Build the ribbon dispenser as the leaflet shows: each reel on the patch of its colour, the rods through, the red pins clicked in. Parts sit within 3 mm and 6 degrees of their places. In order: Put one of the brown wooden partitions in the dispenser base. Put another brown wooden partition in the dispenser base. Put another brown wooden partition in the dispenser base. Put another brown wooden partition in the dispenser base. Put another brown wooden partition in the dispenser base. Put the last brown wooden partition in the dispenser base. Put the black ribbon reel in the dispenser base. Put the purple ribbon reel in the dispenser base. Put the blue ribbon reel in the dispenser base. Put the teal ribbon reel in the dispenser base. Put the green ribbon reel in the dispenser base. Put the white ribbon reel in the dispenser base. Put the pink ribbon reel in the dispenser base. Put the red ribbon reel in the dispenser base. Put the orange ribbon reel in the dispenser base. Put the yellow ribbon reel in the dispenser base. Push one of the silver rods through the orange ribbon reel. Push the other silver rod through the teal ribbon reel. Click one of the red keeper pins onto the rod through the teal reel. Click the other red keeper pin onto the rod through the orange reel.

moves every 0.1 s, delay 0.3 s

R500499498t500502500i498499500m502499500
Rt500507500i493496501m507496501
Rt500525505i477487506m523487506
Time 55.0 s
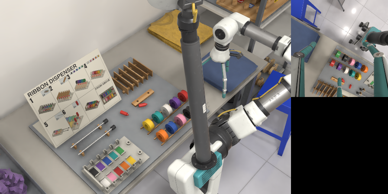C548 R576797544500600500431500428175t500404700i583548700m417548700e649732492

Rt500529506i475486506m525486506
Rt500529504i475485504m525485504
Rt500529502i475485502m525485502
Rt500527500i476486500m524486500
Rt500521498i482490498m518490498
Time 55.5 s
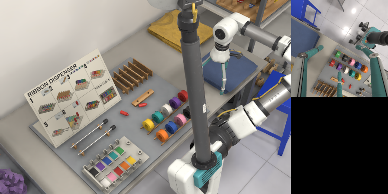C548 R576797544500600500431500428121t500433705i558534706m442534706e649732492

Rt500514497i488494497m512493497
Rt500510496i491495496m509495496
Rt500509496i492495496m508496496
Ri494496496m506496496
hold
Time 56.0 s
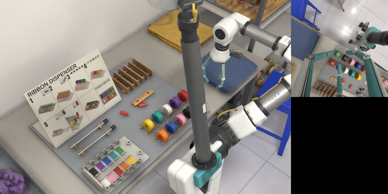C548 R576797544500600500431500428049t500470703i527516704m473515704e649732492

hold
hold
hold
hold
R500498498
R500497497
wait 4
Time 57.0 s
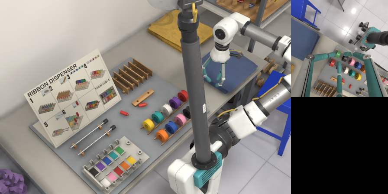C548 R576797543500600500431500428032t500478700i519511699m481511699e649732492

R500496499
R500491498e501493499
R501484497501500501500e502483497
R501476497e503473497
R502469497e503468498
R501465498e501467500
R499467499e501469501
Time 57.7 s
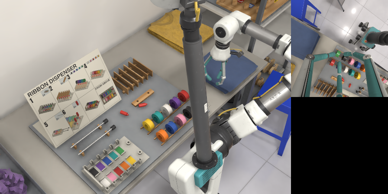C548 R576794543500600500431500428032t500478700i519511699m481511699e649730491

R499472498e502472502
R500474498e502473503
R500474499e502473503
R500475499e502473503
R499475499e502472503
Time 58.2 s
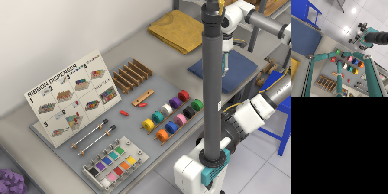C548 R577781543499600500431500428032t500478700i519511699m481511699e650715489

R499473499e501471503
R499472499e501470502
R499471499e500470502
R499473499e500471502
R499474499500500500500e500472503
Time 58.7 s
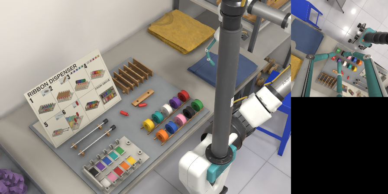C548 R577770543499600500431500428032t500478700i519511699m481511699e650703490

R499478499e500473504
R499483499500500499500e500477504
Re500486503
R499496499
hold
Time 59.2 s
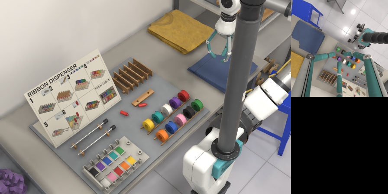C548 R576759543500600500431500428032t500478700i519511699m481511699e649689490

hold
hold
B500499501
B500494508
B499484521
B498472537
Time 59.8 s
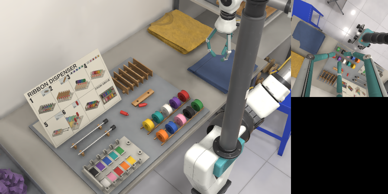C548 R576758543500600500431500428032t500478700i519511699m481511699e649685491

B498462551
B499453562
B499448569
B499446573
B500446574
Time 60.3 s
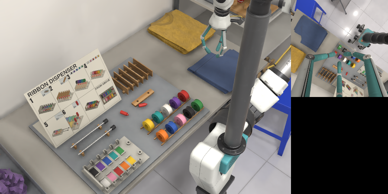C548 R570758550501600501438501421032t500478700i520511699m481511699e649686507

B500449571
B499454564
B499462553
B499471540
B500482525
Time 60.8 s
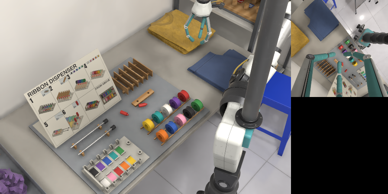C548 R554759573500600500460500408032t500478700i520511699m481511699e640685548

B500493511
hold
hold
hold
hold
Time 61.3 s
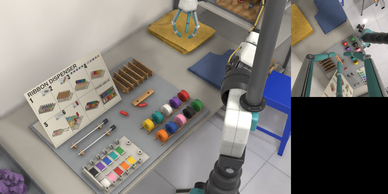C548 R542759580500600500473500404032t500478700i520511699m481511699e630684566

hold
hold
hold
hold
hold
